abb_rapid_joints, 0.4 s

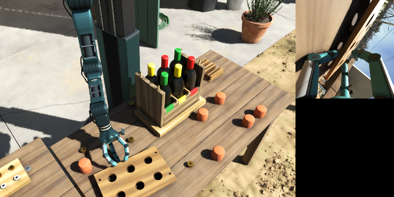R joints -54 5 87 6 -69 -15, 340 429 43, 34 84 -44, 16 40 90, 40, tips 0 -28 152, 25 14 152, -24 14 152. Torso joints 653. Base. Camera 710 895 1037, -54 -44 -72, -63 77 0
MoveAbsJ [-53.7,5.1,87.3,6.4,-69.1,-15.5], vmax, fine, tool0;
g_MoveTo 40.2;
Set_thumb [0.0,-28.2,152.5];
Set_index [25.1,14.5,152.1];
Set_middle [-24.3,14.1,152.5];
Set_torso [653.2];
Set_base [0.0,0.0,0.0];

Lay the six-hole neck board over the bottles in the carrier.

MoveAbsJ [-55.3,12.1,77.3,5.8,-66.1,-14.0], vmax, fine, tool0;
g_MoveTo 40.5;
Set_thumb [0.0,-28.7,152.0];
Set_index [24.7,14.8,152.1];
Set_middle [-24.7,13.7,152.4];
